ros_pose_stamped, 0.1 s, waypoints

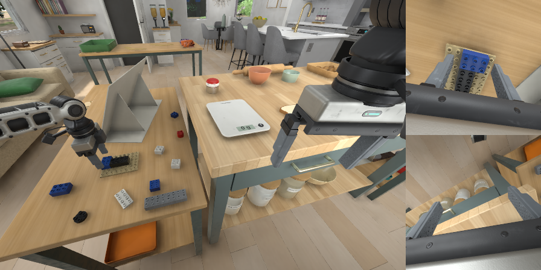R 291 -180 268, 0 0 -100, 0 100 0, 110. L 468 385 48, -1 0 -100, 95 32 0, 64. Base. Camera 125 2 461, 76 2 -65, 3 -100 0
right_pose: {position: {x: 0.2910, y: -0.1795, z: 0.2685}, orientation: {x: 0.000, y: -1.000, z: 0.000, w: 0.000}}
right_gripper: {position: 0.1100}
left_pose: {position: {x: 0.4675, y: 0.3849, z: 0.0477}, orientation: {x: -0.584, y: -0.812, z: 0.000, w: 0.004}}
left_gripper: {position: 0.0644}
base: {forward: 0.0000, left: 0.0000, turn_left: 0.000}

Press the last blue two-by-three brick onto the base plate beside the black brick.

right_pose: {position: {x: 0.2905, y: -0.1799, z: 0.2690}, orientation: {x: 0.000, y: -1.000, z: 0.000, w: 0.000}}
left_pose: {position: {x: 0.4483, y: 0.4001, z: 0.0657}, orientation: {x: -0.469, y: -0.883, z: -0.008, w: 0.015}}
